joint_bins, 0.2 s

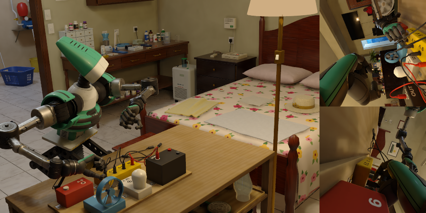R joints 116 107 -111 94 -15 67 10, 479 -446 62, 88 30 -37, -30 95 7, 11, tips 17 28 107, 18 66 107, 7 43 74, -10 40 66, -22 39 59. L joints 110 9 -88 90 72 -12 -41, 535 -282 205, 69 -60 -39, 54 80 -27, 11, tips 18 -28 106, 17 -65 108, 7 -43 74, -10 -40 66, -21 -39 60. Torso joints 128. Camera 1271 -1707 815, -37 88 -31, 92 38 -5

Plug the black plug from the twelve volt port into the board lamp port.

126 139 138 134 123 134 135 30 128 128 128 128 128 128 128 128 128 128 128 128 128 128 128 128 128 128 128 127 128 128 29 128 128 128 128 128 128 128 128 128 128 128 128 128 128 128 128
